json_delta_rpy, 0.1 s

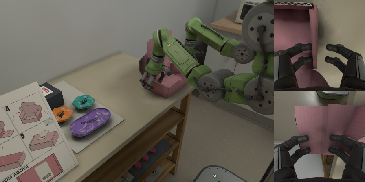R 516 -229 7, -1 9 -100, -7 99 9, 47, tips 18 -31 131, 18 31 130, -18 31 131, -18 -31 131. L 519 89 43, 17 0 -99, -1 100 0, 30, tips 18 23 130, 18 -24 131, -18 -23 131, -18 23 130. Base. Camera -2 785 603, 54 -62 -57, -75 -67 1

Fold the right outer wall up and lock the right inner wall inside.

{"left": {"position": {"x": 0.2, "y": 9.8, "z": 0.1}}}
